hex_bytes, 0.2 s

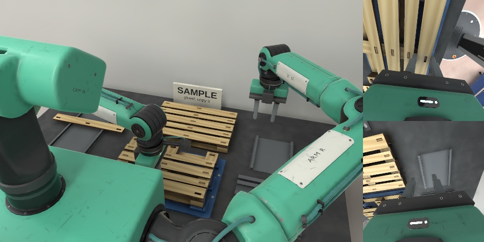R 263 603 822, 0 100 0, 95 0 -30, 45. L -87 667 606, 0 100 0, -30 0 -95, 35. Base. Camera 731, -1 60 80, 100 1 0

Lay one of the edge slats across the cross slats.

80080080080080080097B8017FB821800800800FF2800800800
